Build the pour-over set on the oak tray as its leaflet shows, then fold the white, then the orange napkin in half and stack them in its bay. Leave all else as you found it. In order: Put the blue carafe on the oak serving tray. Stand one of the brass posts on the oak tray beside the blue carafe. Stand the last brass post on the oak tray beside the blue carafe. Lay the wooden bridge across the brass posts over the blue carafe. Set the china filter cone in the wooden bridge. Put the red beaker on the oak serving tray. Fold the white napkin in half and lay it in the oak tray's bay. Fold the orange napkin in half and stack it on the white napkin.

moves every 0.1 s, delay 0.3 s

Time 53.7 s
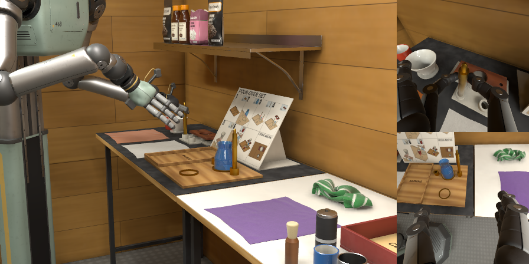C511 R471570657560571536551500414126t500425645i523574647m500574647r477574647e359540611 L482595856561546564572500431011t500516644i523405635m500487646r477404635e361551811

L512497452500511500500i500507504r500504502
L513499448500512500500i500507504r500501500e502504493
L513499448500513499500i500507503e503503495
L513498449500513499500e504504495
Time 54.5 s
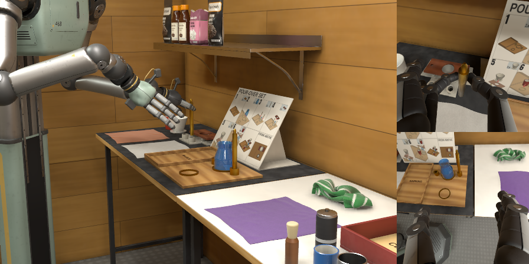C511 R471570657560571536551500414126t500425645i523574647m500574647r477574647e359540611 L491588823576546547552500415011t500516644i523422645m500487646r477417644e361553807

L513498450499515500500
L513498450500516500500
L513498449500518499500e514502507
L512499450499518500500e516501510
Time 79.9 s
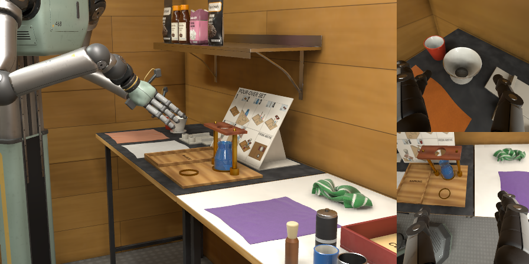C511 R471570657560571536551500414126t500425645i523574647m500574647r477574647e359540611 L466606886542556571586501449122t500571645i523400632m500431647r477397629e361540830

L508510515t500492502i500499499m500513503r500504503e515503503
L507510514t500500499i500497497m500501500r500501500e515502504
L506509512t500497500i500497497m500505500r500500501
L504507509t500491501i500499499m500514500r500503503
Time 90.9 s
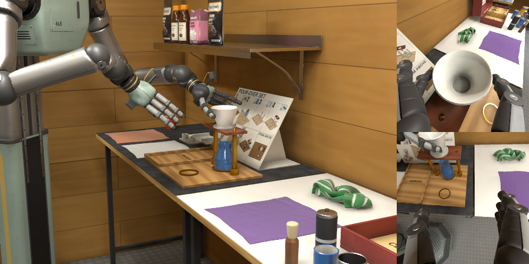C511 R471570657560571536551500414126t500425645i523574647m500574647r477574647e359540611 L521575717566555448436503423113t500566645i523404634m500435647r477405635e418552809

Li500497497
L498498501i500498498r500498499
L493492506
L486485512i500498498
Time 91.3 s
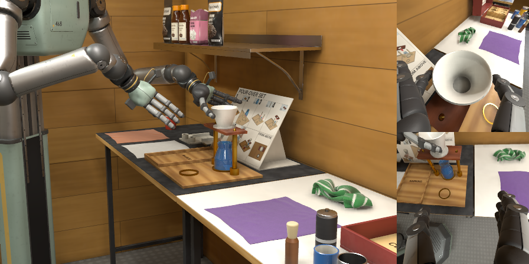C511 R470570657560571536551500414126t500425645i523574647m500574647r477574647e359540611 L521575717566555448436503423114t500566645i523399630m500435647r477399630e418552809

L479478517
L476475522
L477483531
L479493538e481485536
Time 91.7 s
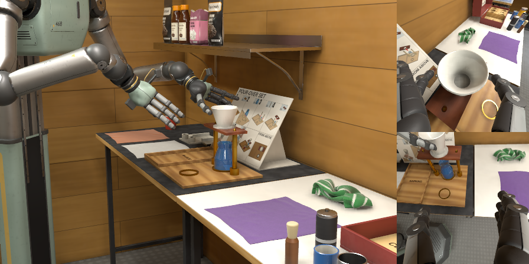C511 R471570657560571536551500414126t500425645i523574647m500574647r477574647e359540611 L517571720566555448436503423114t500566645i523399631m500435647r477397629e417551812

L481502545500499500500
L483508550500496500500
L484511551501492499500
L485511550501488499500
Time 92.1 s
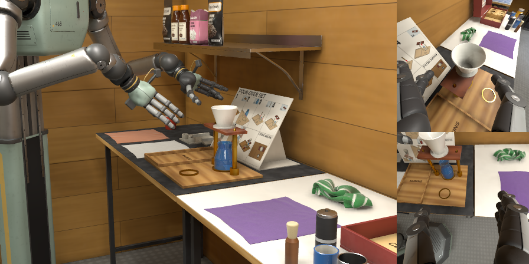C511 R470570657560571536551500414126t500425645i523574647m500574647r477574647e359540611 L508565734566554448436503423114t500566645i523399631m500435647r477397629e409547825

L485512549501483499500
L486513549502479498500e450502494
L486514549503477498500e450506486
L486514549503476498500e454508478
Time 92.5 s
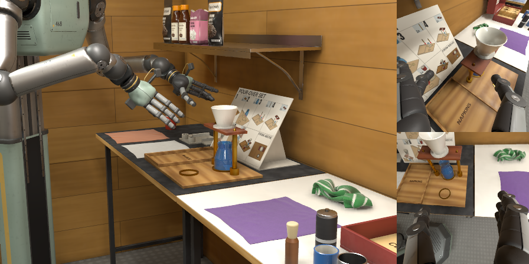C511 R470570657560571536551500414126t500425645i523574647m500574647r477574647e359540611 L502570756573554458447504415114t500566645i523399631m500435647r477397629e392540837

L486514549502476498500
L486514549502477499500
L486515550502477499500
L486514549502477498500
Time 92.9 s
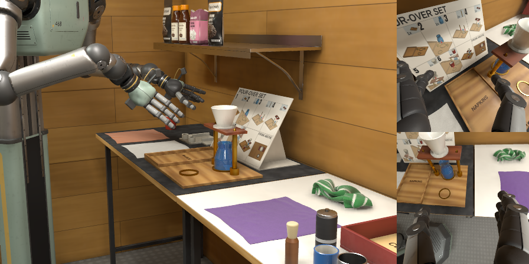C511 R470570657560571536551500414126t500425645i523574647m500574647r477574647e359540611 L496576778583553486478508403114t500566645i523399631m500435647r477397629e371541832

L486514549501478498500e484509475
L487514549501479499500e490507480
L487514549501480499500e494507481
L487514549500480498500e497507482
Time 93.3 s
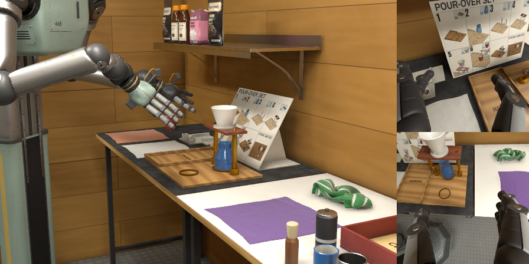C511 R470570657560571536551500414126t500425645i523574647m500574647r477574647e359540611 L490582800584551515511510401114t500566645i523399631m500435647r477397629e357544821

L487513549500481498500
L486513550500481499500
L486513549499482499500
L486513549499483499500e506506494
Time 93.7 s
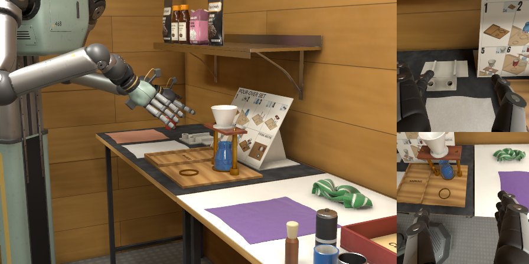C511 R470570657560571536551500414126t500425645i523574647m500574647r477574647e359540611 L485588822578550539540510409114t500566645i523399631m500435647r477397629e354547814

L486512550499483498500e509506497
L486512551499482498500e511506497
L486512550499483499500e514507497
L487512549500483499500e516507498
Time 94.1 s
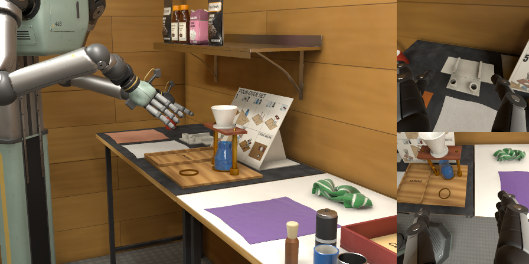C511 R470570657560571536551500414126t500425645i523574647m500574647r477574647e359540611 L479594844566549557562508422114t500566645i523399631m500435647r477397629e355549810

L486513550499483499500e519508499
L486512549499483499500e520507501
L486512550499483499500e524506503
L487512550499483499500e527506504
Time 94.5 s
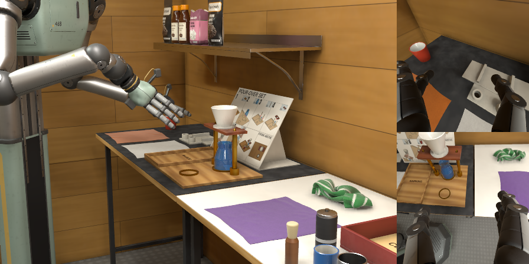C511 R470570657560571536551500414126t500425645i523574647m500574647r477574647e359540611 L473600867550548572580505440114t500566645i523399631m500435647r477397629e360552809

L487512549499483499500e529505505
L487512550499483498500e532504507
L487511547499484499500e533501508
L488510543499485499500e534500509
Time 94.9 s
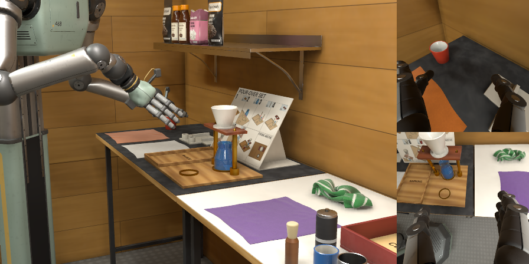C511 R470570657560571536551500414126t500425645i523574647m500574647r477574647e359540611 L467605889531549581593503462114t500566645i523399631m500435647r477397629e369554810

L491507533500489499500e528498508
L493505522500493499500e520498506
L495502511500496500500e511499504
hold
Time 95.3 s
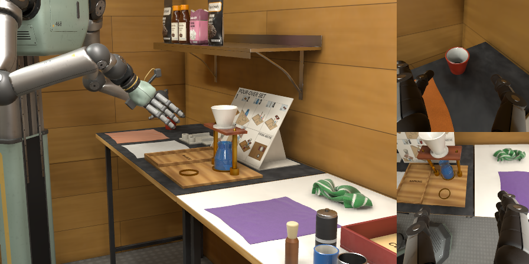C511 R471570657560571536551500414126t500425645i523574647m500574647r477574647e359540611 L462610909513550586599500485114t500566645i523399631m500435647r477397629e383555814

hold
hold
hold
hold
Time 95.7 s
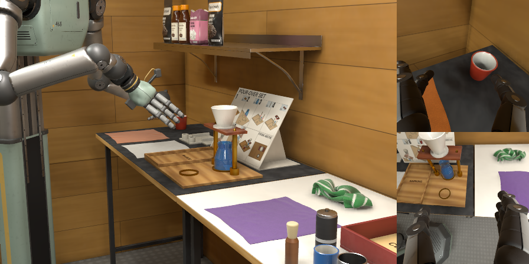C511 R471570657560571536551500414126t500425645i523574647m500574647r477574647e359540611 L461611913509550586599500490114t500566645i523399631m500435647r477397629e389554816

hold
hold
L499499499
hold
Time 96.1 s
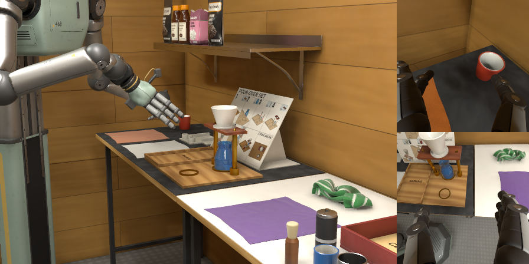C511 R471570657560571536551500414126t500425645i523574647m500574647r477574647e359540611 L461611913509550586599500489114t500566645i523399631m500435647r477397629e388554816

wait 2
L508499499500502500500
L518498498500504500500
L526497497500507500500
L531497497500508499500
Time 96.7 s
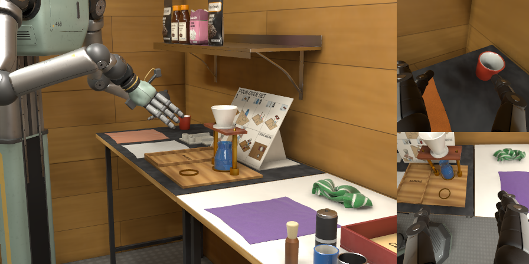C511 R471570657560571536551500414126t500425645i523574647m500574647r477574647e359540611 L461612913509550586599501489114t500566645i523399631m500435647r477397629e388554816

L527497498500507499500
L518498498500505500500
L509499498
hold
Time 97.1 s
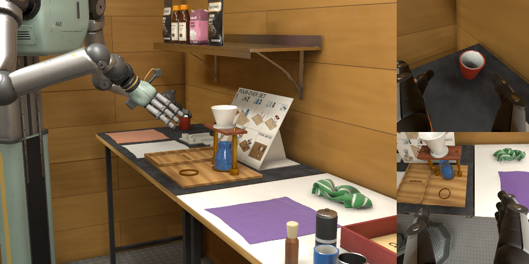C511 R471570657560571536551500414126t500425645i523574647m500574647r477574647e359540611 L474611912518549585598500479114t500566645i523399631m500435647r477397629e393554816

hold
hold
L500502506t500496501i500498498m500503500e503497506
L501506512t500493501m500506500e509495508
L503508516t500489501m500509500
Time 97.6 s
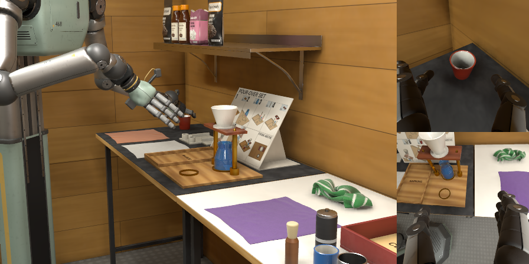C511 R471570657560571536551500414126t500425645i523574647m500574647r477574647e359540611 L477611911520549584597501476114t500566645i523399631m500435647r477397629e396554816

L504510517t500490500m500511500
L503509517t500492500m500511500
L503509516t500494500m500504500
L503508514499501500500t500495500m500504500
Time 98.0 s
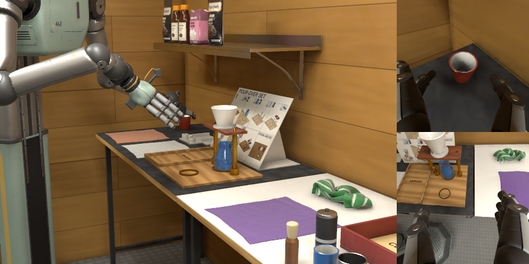C511 R471570657560571536551500414126t500425645i523574647m500574647r477574647e359540611 L478613916520549585597501476103t500561645i523400631m500440647r477397629e400552819

L502506512t500504500m500503500
L500503506t500499501i500499499m500512500r500502502
Lt500501500i500498498m500501500r500500499
Lt500496499m500499500
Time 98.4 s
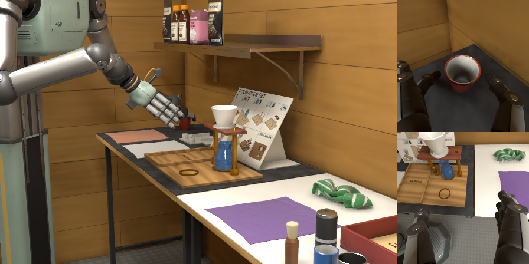C511 R471570657560571536551500414126t500425645i523574647m500574647r477574647e359540611 L480618923521550584597501476087t500553645i523400631m500449647r477397629e409549822

Lt500495499i500496496r500499499
Lt500496499r500496497
Lr500496496
Lt500498500i500497497m500503500r500498498
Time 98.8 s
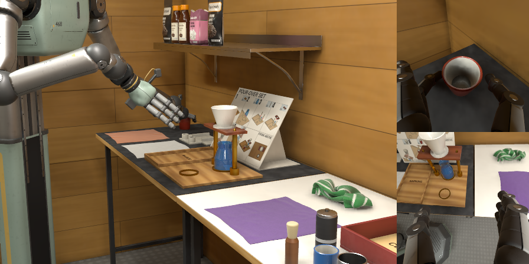C511 R471570657560571536551500414126t500425645i523574647m500574647r477574647e359540611 L481619925521550584597500476083t500554646i523401632m500454647r477400631e411547823

Lt500496500m500504500
Lm500504500
Lt500496500m500504500
Lm500505500
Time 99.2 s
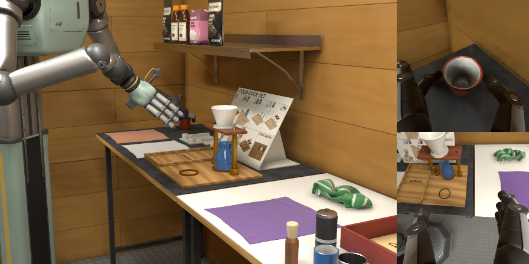C511 R471570657560571536551500414126t500425645i523574647m500574647r477574647e359540611 L480619925521550584597501476080t500550645i523400632m500452647r477397629e411547823

Lt500498500
Lt500497500m500505500
Lt500496500m500505500
Lt500495500m500505500
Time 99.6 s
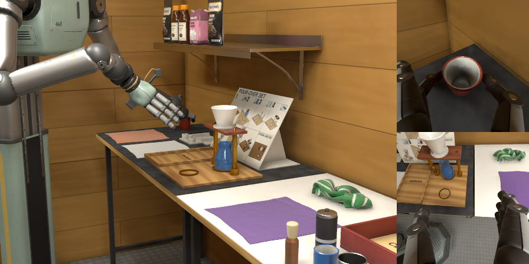C511 R471570657560571536551500414126t500425645i523574647m500574647r477574647e359540611 L481619925521550584597501476071t500546645i523401632m500458647r477397629e411547823

Lt500495500m500500499
Lt500495500m500499500
Lt500495500
Lt500495500
Lt500495500
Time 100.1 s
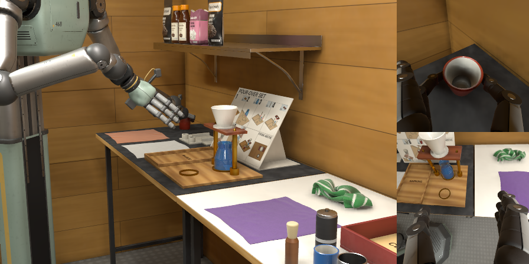C511 R471570657560571536551500414126t500425645i523574647m500574647r477574647e359540611 L480619925521550584597501476063t500542645i523401632m500461647r477397629e411548823

Lt500497499i500497497m500506499r500501501
Lt500492499i500499499m500516498r500505504
Lt500487497i500503502m500525495r500506505
Lt500485497i500505504m500524495r500506505
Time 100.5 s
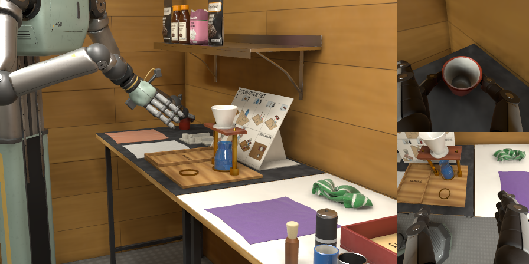C511 R471570657560571536551500414126t500425645i523574647m500574647r477574647e359540611 L481619925521550584597501476060t500537645i523401632m500460647r477397629e411548823

L499493499t500483497i500505504m500525495r500506505
L499483498i500503502r500506505
L499476492i500502502r500507505
L499475482i500502501r500507504
L498481470e477509490
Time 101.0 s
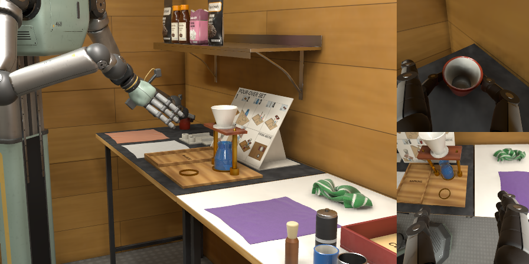C511 R471570657560571536551500414126t500425645i523574647m500574647r477574647e359540611 L481618925521550584597501475057t500537645i523408638m500462647r477404634e410548823

L499490457r500506504e480510485
L500496449i500499499r500507504e482512481
L500498445501501500500e484512480
L500498446501504500500r500503502e481509481
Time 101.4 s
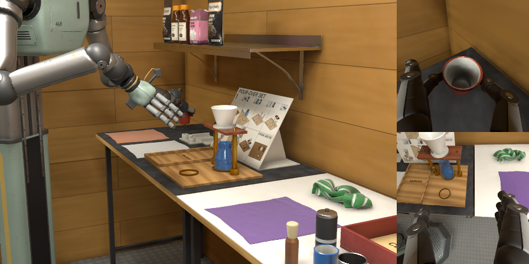C511 R470570657560571536551500414126t500425645i523574647m500574647r477574647e359540611 L480609918521550584597500476057t500536645i523413641m500462647r477412640e400551820

L499499446500507499500r500503501e477507483
L499499446500511499500e471505486
L499498447500514500500r500501500e468502489
L499498446500516500500r500502501e467499491
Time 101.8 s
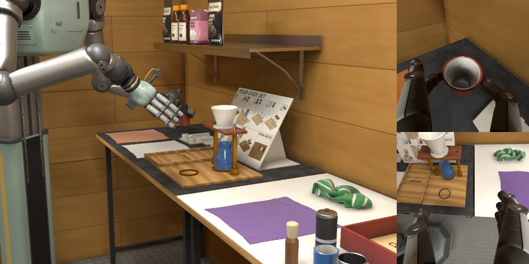C511 R471570657560571536551500414126t500425645i523574647m500574647r477574647e359540611 L481609895523550583596501473057t500536645i523416643m500462647r477418644e391556812

L500498447501517500500e469498493
L500499446500517500500e471497495
L501499447500517499500e474495497
L500499447500517499500e476494498
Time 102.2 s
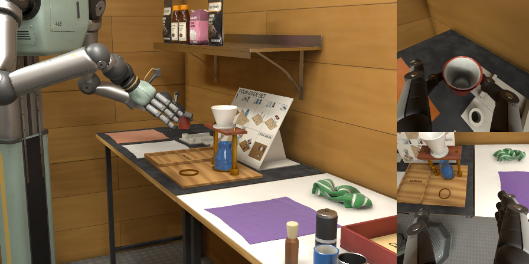C511 R470570657560571536551500414126t500425645i523574647m500574647r477574647e359540611 L481608871539550577589500455057t500536645i523416643m500462647r477420644e378557807

L500498448500517500500e479494499
L500499448500517500500e482494500
L501499447500517500500e484494501
L501499448500517500500e487495502
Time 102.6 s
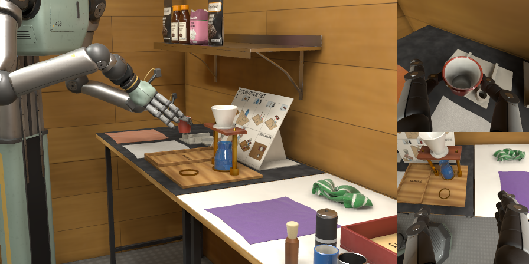C511 R471570657560571536551500414126t500425645i523574647m500574647r477574647e359540611 L482608847558550565575500434057t500536645i523416643m500462647r477422645e366555805

L501499448500517500500e489495503
L501499447499517499500e492495503
L501498447499517499500e494496504
L501499448500517500500e497498505
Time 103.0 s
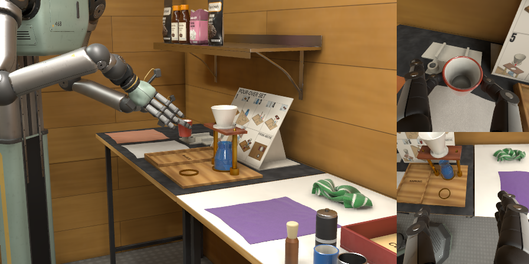C511 R470570657560571536551500414126t500425645i523574647m500574647r477574647e359540611 L483608823572550549556501417057t500536645i523416643m500462647r477422645e359553805

L501499448500517500500e500499505
L501499448500517500500
L501499447499518500500
L501499448499518500500
